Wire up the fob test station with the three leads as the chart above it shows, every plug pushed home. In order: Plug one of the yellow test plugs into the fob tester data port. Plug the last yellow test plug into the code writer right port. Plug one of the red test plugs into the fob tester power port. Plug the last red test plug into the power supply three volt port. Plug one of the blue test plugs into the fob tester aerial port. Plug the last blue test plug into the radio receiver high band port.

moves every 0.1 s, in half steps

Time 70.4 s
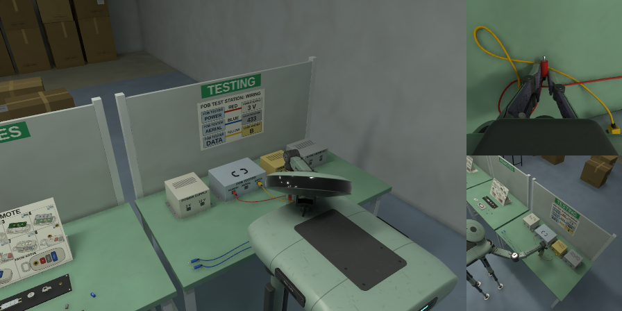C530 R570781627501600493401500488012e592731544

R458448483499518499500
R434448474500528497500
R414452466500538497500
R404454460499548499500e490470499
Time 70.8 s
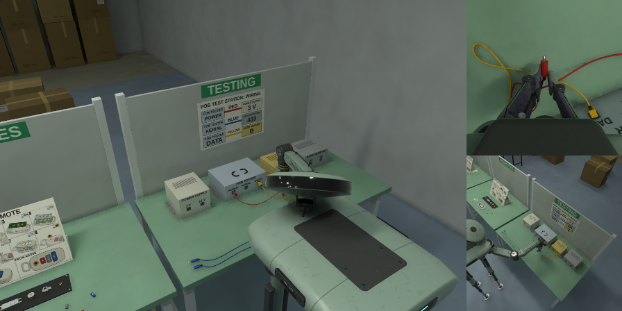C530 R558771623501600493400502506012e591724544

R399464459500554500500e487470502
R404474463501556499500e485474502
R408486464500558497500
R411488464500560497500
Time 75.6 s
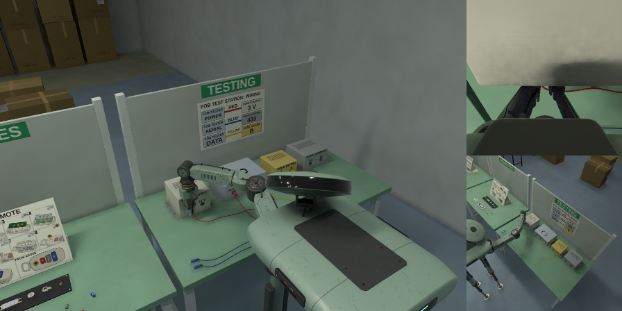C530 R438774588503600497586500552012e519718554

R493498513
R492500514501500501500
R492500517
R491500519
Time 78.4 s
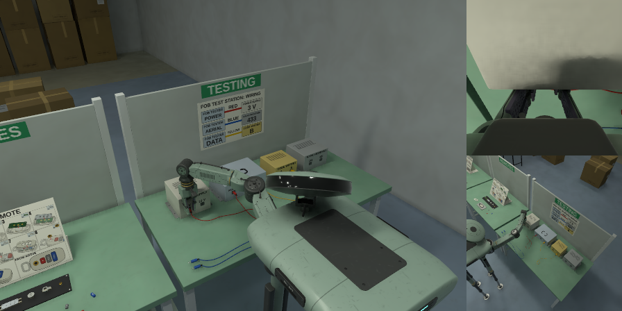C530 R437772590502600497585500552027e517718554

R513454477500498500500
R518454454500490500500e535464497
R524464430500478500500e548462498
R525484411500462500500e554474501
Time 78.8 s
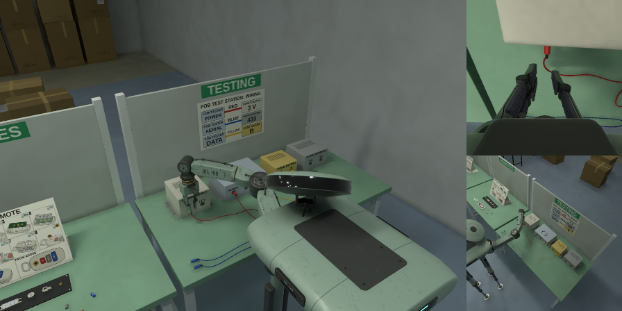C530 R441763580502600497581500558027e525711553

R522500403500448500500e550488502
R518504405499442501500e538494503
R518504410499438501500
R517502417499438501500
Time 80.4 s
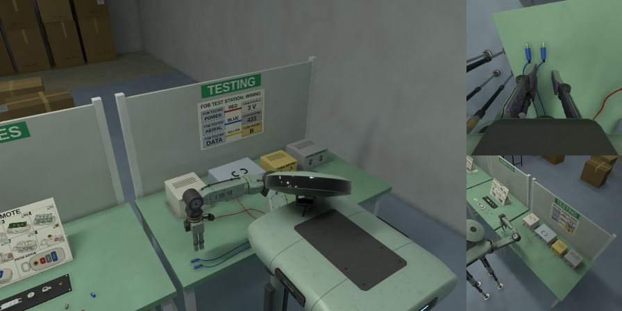C530 R453766519500600501460499591027e535713555

hold
R500500500
hold
hold
R494522497
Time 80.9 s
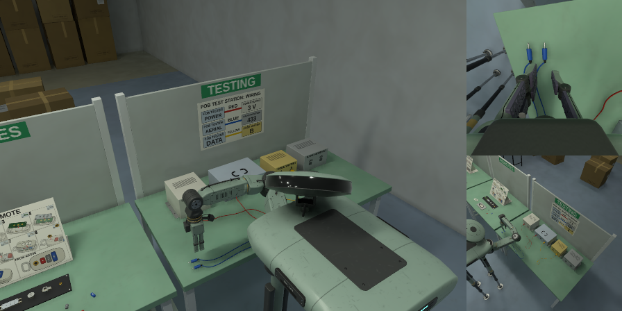C530 R453766519500600500459500591027e535713555

R488544495499498501500e490516505
R486564495499496501500e486526506
R487568496500496500500e488528508
R493564496e490528507
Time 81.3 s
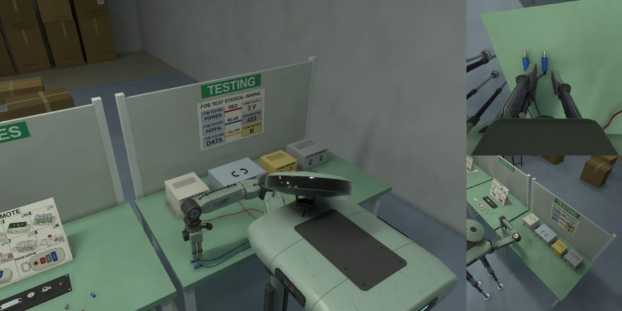C530 R450779518500600500457500590027e532718557

R497548497e495522506
R500532500e499516504
R499516501e500510503
R501508501e504502501
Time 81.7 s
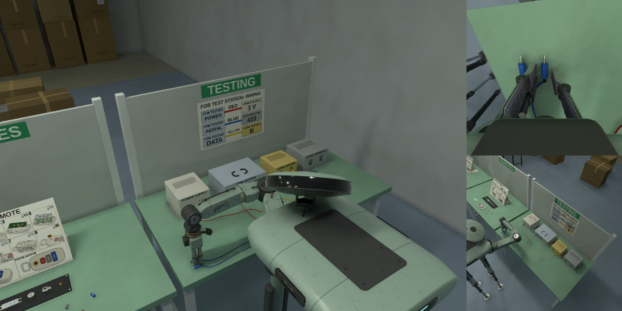C530 R450785518500600500457500590027e531721557

R500502500
hold
hold
hold
R500500500500500500473
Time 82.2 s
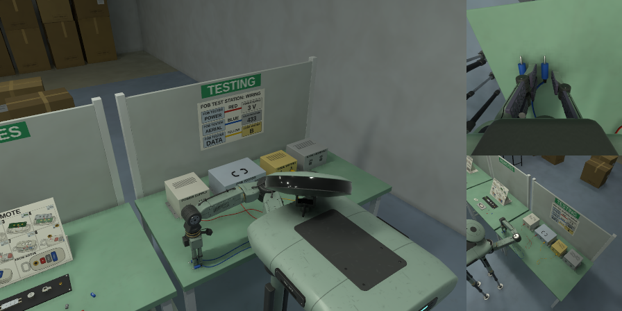C530 R450785518500600500457500590027e531721557

hold
hold
hold
hold
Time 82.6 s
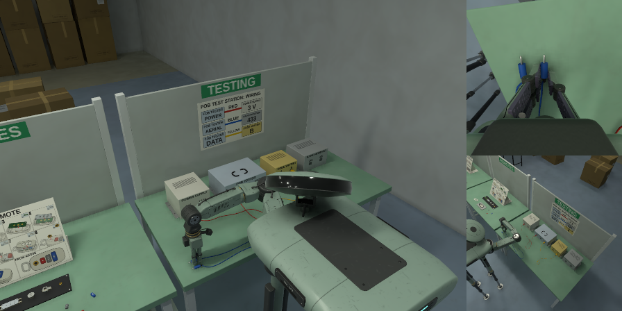C530 R450785518500600500457500590012e531721557

hold
hold
hold
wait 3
R500488500
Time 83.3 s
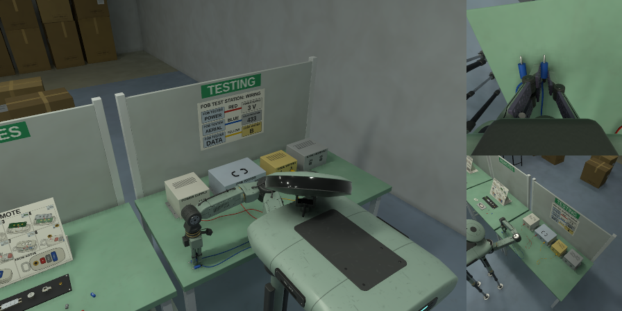C530 R450785518500600500457500590012e531721557

R501476501
R505462507
R512452517500504500500
R526446540500510500500
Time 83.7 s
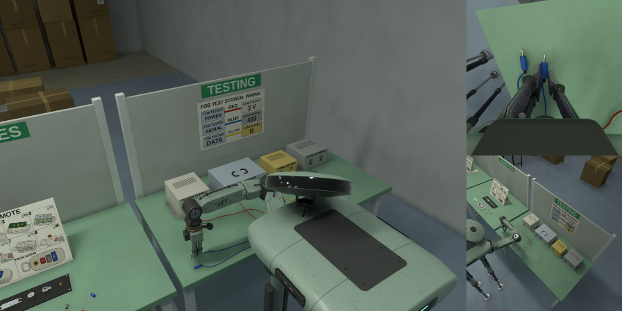C530 R452777520500600500459500591012e533719557

R542444564500518500500e569474496
R557448586500526500500e588478494
R564454595500530500500e590484491
R570464603500538500500e593492488
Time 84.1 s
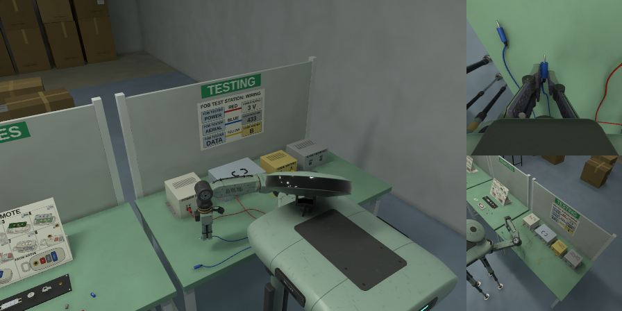C530 R464766538499600500477500597012e550715556

R571476606501542499500e583494484
R572486608501546499500e577498482
R573492609501548499500e569500482
R573496609500552500500e562500481
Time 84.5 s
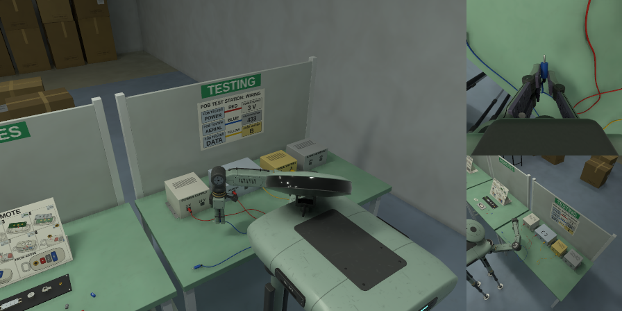C530 R479763560499600500510500599012e567715552

R571500609500552500500e552500482
R574502612501554499500e543500483
R572502608501552499500e535502486
R574502612501552499500e526502489
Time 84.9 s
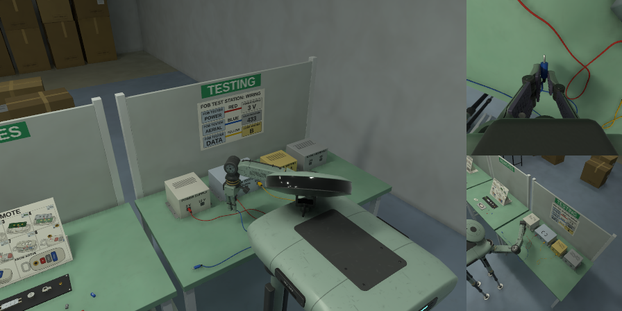C530 R494763583499600499547501588012e576715549

R572502610503550500500e518502492
R572506610503548500500e510508498
R572512610501544499500e501510501
R571516609501538499500e495514506
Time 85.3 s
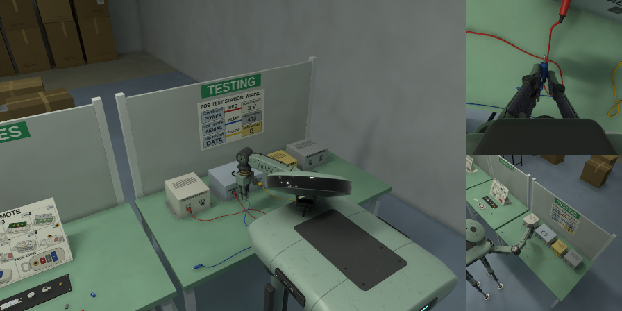C530 R510765606499600499573501568012e578717548

R569520608503536500500e488516510
R556524596503528500500e479516514
R538526579503518500500
R512528558501510499500
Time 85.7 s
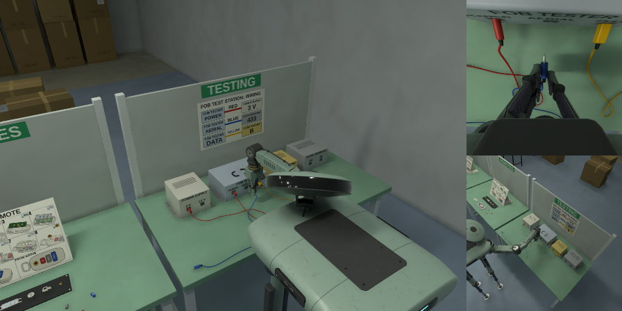C530 R521770625499600500585501553012e574720551

R492530541
R483524528
R487516517
R493506507
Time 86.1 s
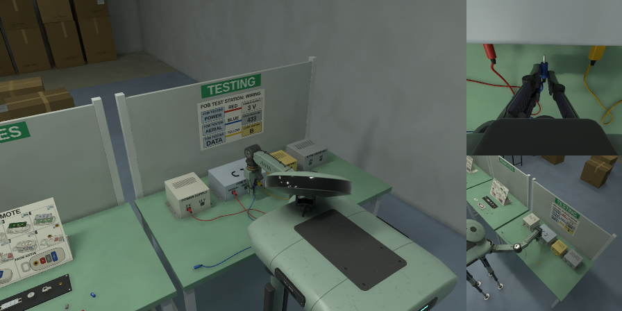C530 R519774630500600500585500553012e568724555

hold
hold
hold
hold
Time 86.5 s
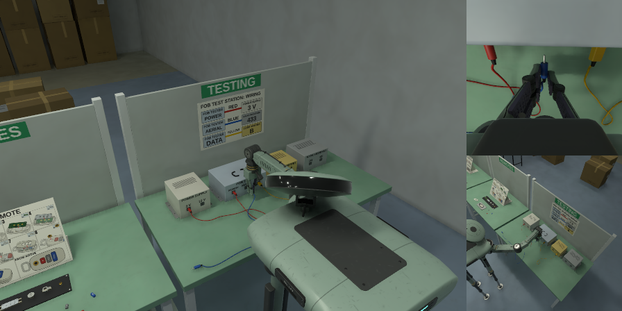C530 R518774630500600500585500553012e568724555

hold
hold
hold
hold
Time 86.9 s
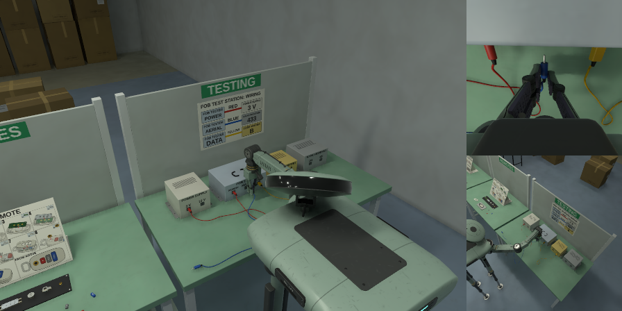C530 R518774630500600500585500553012e568724555

hold
hold
hold
hold
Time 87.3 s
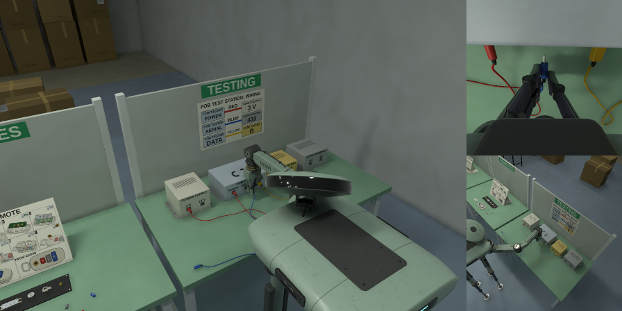C530 R518774630500600500585500553012e568724555

R499500501
R496500504
R495500509
R493500510
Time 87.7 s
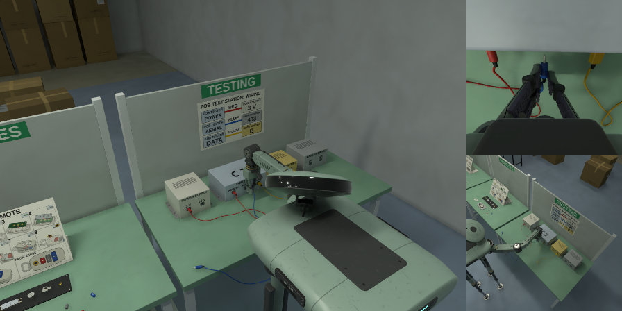C530 R517774631500600500585500553012e566724555

R493500510
R493500510
R493500510
R493500510
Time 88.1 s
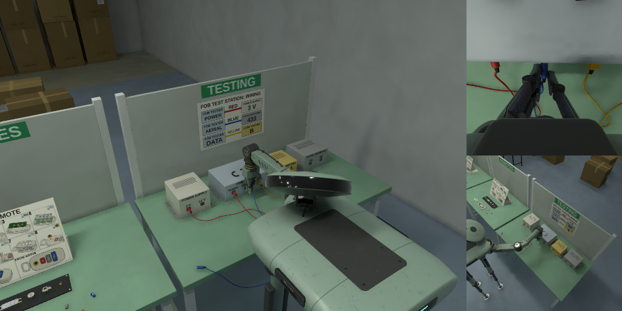C530 R516774633499600500585500553012e563724556

R493500510
R495500512
R495500509
R493498510
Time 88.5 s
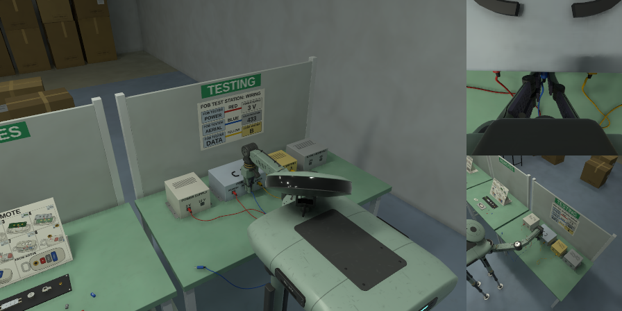C530 R515774635500600500585500553012e559725557

R492498512
R491498513
R491500513503502500500
R491500516
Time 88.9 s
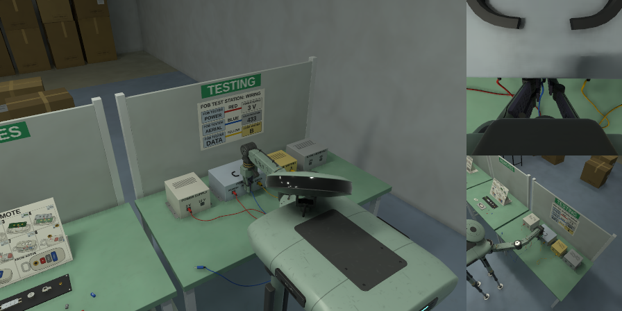C530 R514774636501600499585500552012e556725558

R489500517
R489500517
R500500500501500501500
R500500500504500501500
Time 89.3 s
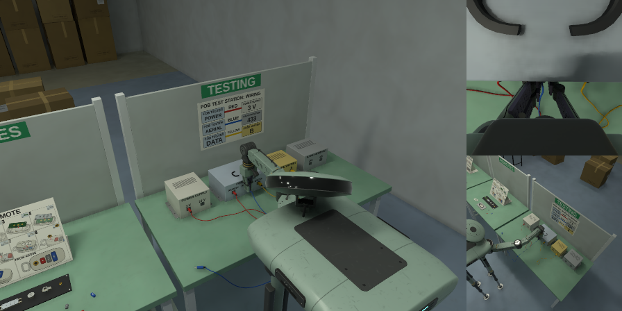C530 R514775637501600499585500553012e553726558

hold
hold
hold
hold
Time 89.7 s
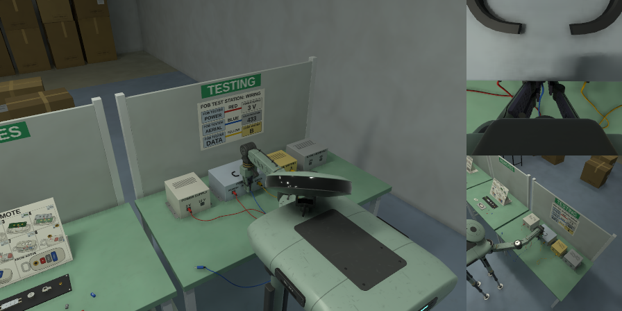C530 R514775637501600499585500553012e555726558

R499498501501500501500
hold
hold
R500498500501500501515
hold
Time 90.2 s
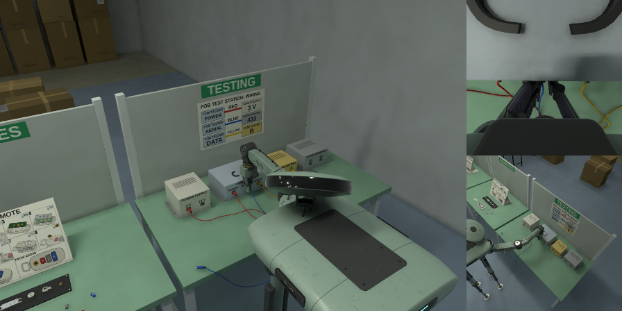C530 R514775637500600500585500553012e555726558

hold
hold
hold
hold
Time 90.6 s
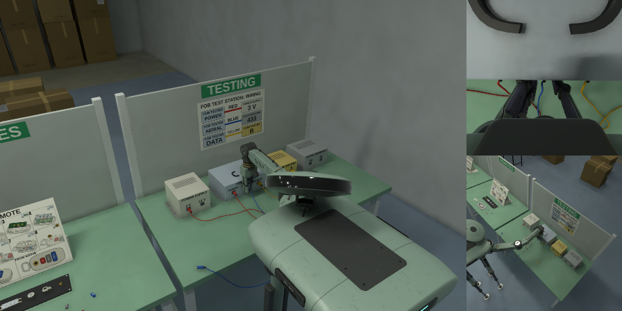C530 R514774637500600500585500553027e556726558

hold
hold
R501490499
R501478496
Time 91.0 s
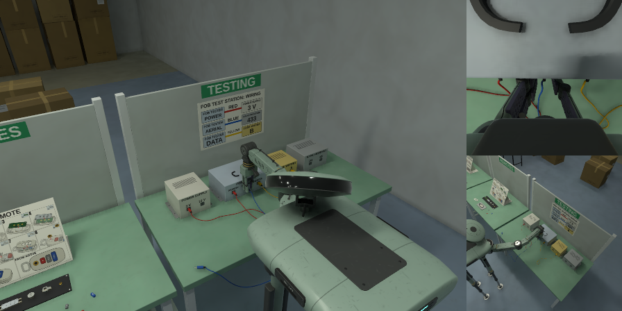C530 R514773637500600500585500553027e556725558

R508462488
R510452477
R504452455500498500500
R489462432500496500500e556472481
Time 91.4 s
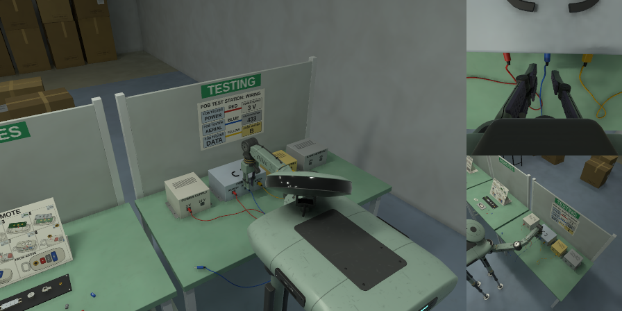C530 R515764630500600501585500553027e561721556

R465480411499492499500e557478477
R447494396497490500500e545484481
R436502389497488500500e533488485
R435502388497488500500e524494489
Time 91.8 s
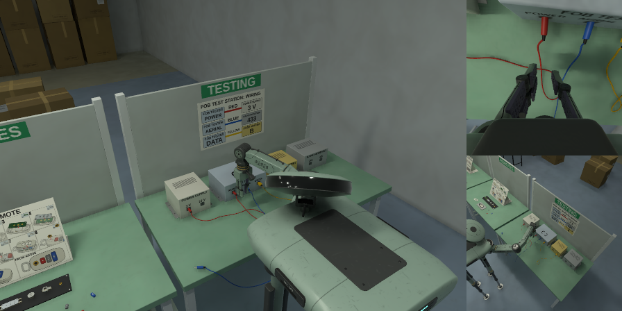C530 R504763609500600501580499559027e571717551

R435502385499486501500e514494494
R433504386497484500500e504494496
R433502384497484500500e496492499
R432502385497482500500e486492503
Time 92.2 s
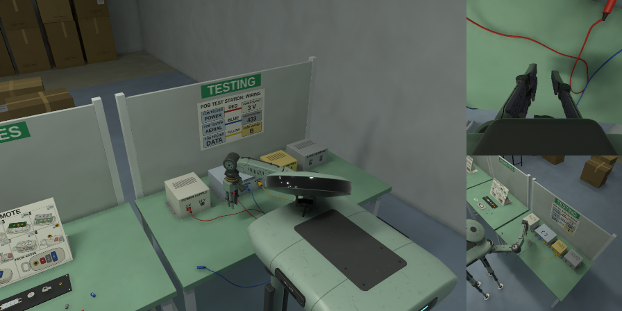C530 R491763586500600501574499568027e573715550

R433502386497482500500e479492505
R430502384497480500500e469488507
R435502388497482500500e462490509
R435500388499482501500e454492512
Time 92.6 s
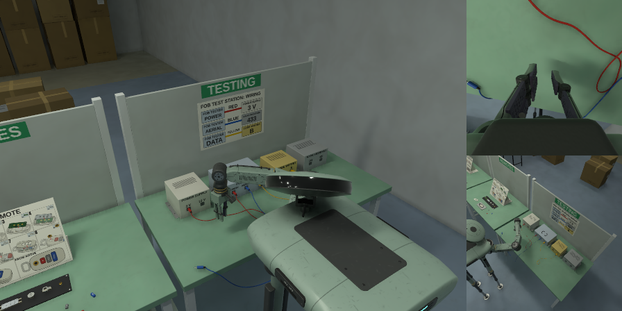C530 R477763562500600501564499577027e567713551

R433502384499480501500e445490512
R435500388497480500500e437486509
R435500388497478500500e427486508
R433500386499478501500e418488506
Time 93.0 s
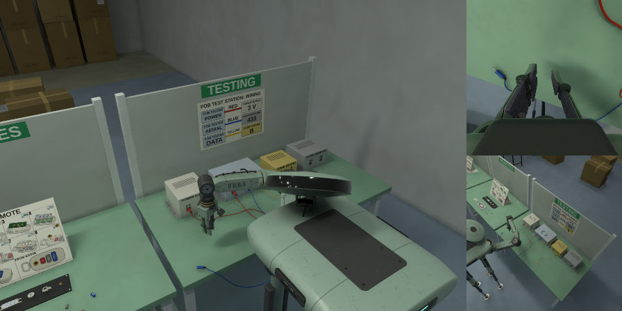C530 R463763539500600501552499586027e554710553

R435500388499480501500e411500508
R435500388497480500500e398520510
R433500386497480500500e391516503
R435500388499480501500e392504490
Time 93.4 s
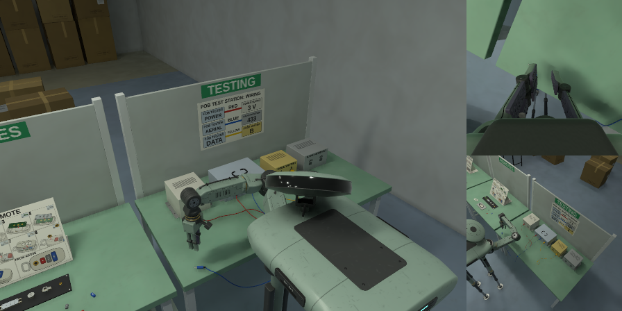C530 R450763516501600500539500592027e534711555

R435500388499480501500e393490477
R435500388499480501500e391488467
R435500388500480500500
R436500386500480500500e382520459
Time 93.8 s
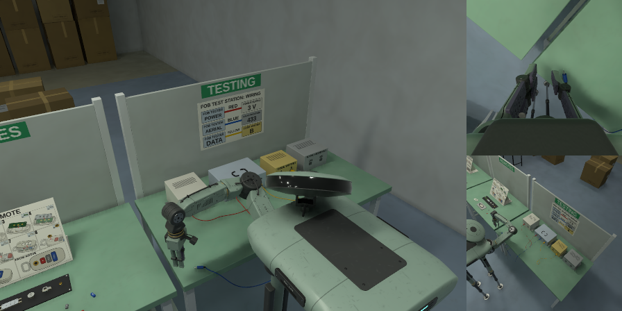C530 R437763492501600501525499597027e510709548

R436500389499482501500e385528453
R435502388499482501500e392516440
R435502388499482501500e401498427
R436502386499484501500
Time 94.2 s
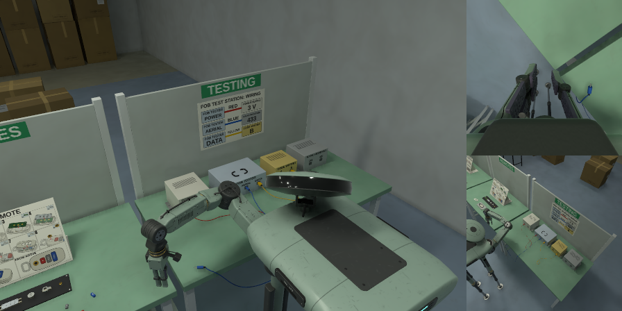C530 R423764469501600500513500599027e487712536

R436502389500486503500
R435504391500486503500
R437504395499486501500e429506406
R441504399499488501500e438506408
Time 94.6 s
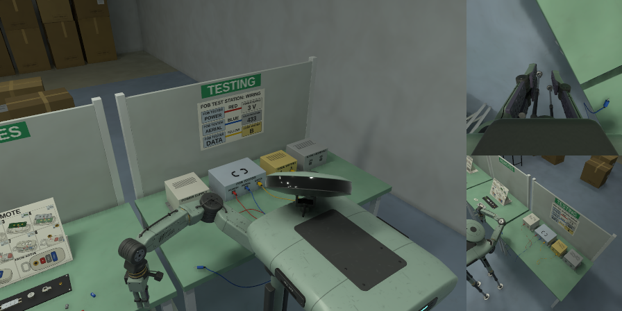C530 R410764446501600500503500600027e470713517

R447504413500492503500e452506417
R456504427500492503500e462506426
R467504447
R476502464499496501500
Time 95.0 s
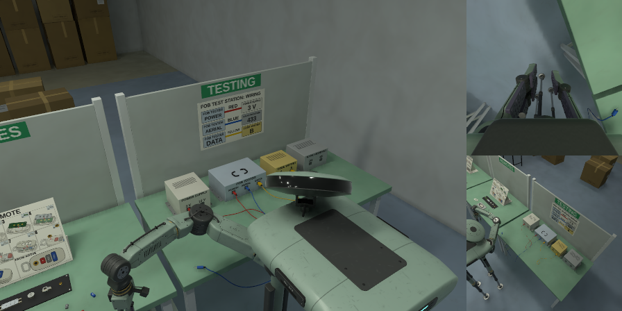C530 R402765432501600500498500600027e461715500

R485502484
hold
hold
R500498500
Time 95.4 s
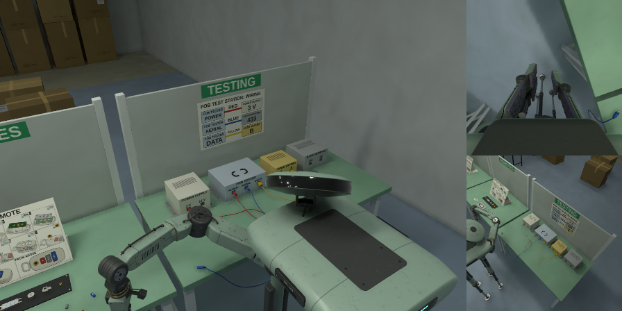C530 R401765431500600500498500600027e460715498

hold
B501498500
B502494500
B504489500
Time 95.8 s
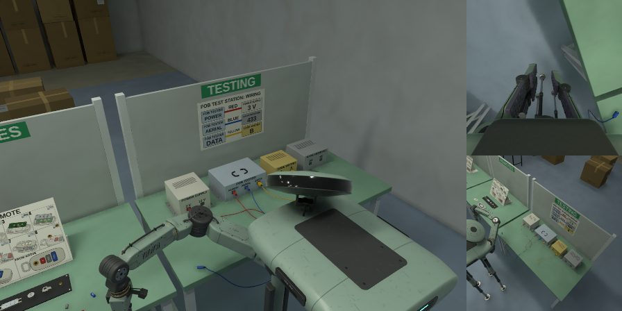C530 R401765431500600500498500600027e461715499

B506484500
B507479500
B509475500
B510472500
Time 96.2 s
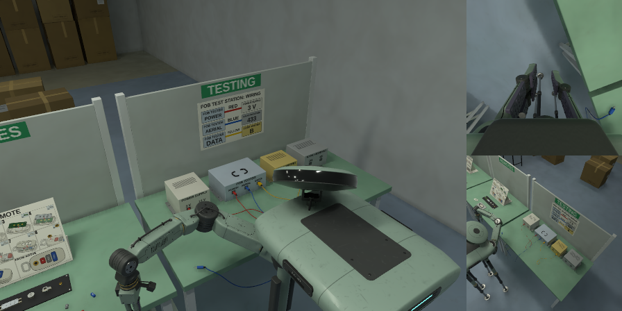C530 R408765439500600500498500600027e466715505

B512469501
B513465501
B514461501
B514459500
